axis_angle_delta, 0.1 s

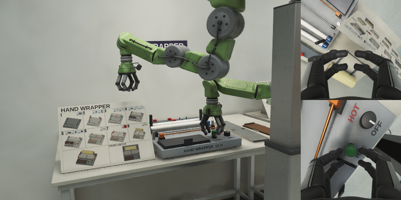R 339 100 84, 1 -1 -100, -87 -50 0, 38, tips 18 -27 146, 18 27 146, -18 27 147, -18 -26 146. L 497 493 311, 0 0 -100, -57 82 0, 14, tips 18 15 131, 18 -15 131, -18 -15 130, -18 15 131. Base. Camera -747 775 462, 94 -30 -15, -31 -95 -4

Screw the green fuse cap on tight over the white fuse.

right position: -0.5 -0.6 0.0; rotation: 0.00 0.00 1.00 27.0; gripper: 3.9; thumb: 0.0 0.0 0.0; index: 0.0 0.0 0.0; middle: 0.0 0.0 0.0; ring: 0.0 0.0 0.0
left position: 0.0 0.0 0.0; thumb: 0.0 0.0 0.0; index: 0.0 0.0 0.0; middle: 0.0 0.0 0.0; ring: 0.0 0.0 0.0
base: 0.0 0.0 0.0
